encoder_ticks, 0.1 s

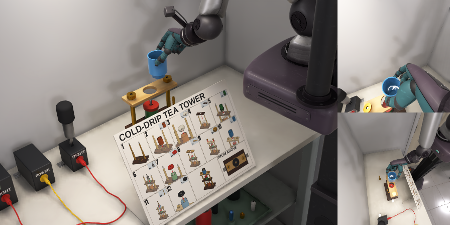R joints 8 45 29 132 32 -54 27, 501 117 362, 44 46 -77, 72 -69 0, 35, tips 15 12 124, 15 78 125, 6 45 63, -10 42 56, -22 42 51. Torso joints 937. Base. Camera -546 1045 1170, 60 -55 -59, -70 -71 -5
2140,2562,2378,3548,2410,1432,2357,35,15,12,124,15,78,125,6,45,63,-10,42,56,-22,42,51,937,0,0,2048

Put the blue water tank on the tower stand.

2145,2607,2381,3513,2325,1451,2338,19,16,30,122,17,61,122,6,45,63,-11,42,56,-21,42,51,937,0,0,2048
